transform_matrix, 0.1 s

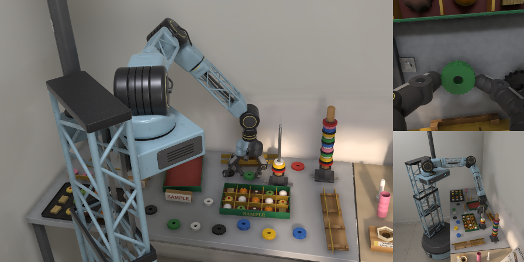R 625 257 792, 0 0 -100, -65 76 0, 44, tips 0 -35 176, 30 98 175, 0 32 178, -30 100 174. Base. Camera -409 -1048 2009, 44 74 -51, 84 -54 -6
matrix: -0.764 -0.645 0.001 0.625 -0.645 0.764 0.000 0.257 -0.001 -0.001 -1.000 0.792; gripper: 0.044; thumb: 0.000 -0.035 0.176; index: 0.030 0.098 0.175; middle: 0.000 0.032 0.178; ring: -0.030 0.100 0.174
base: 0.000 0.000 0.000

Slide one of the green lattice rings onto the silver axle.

matrix: -0.767 -0.642 0.001 0.627 -0.642 0.767 -0.001 0.259 0.000 -0.001 -1.000 0.814; gripper: 0.029; thumb: 0.000 -0.028 0.174; index: 0.030 0.095 0.176; middle: 0.000 0.020 0.175; ring: -0.030 0.095 0.177
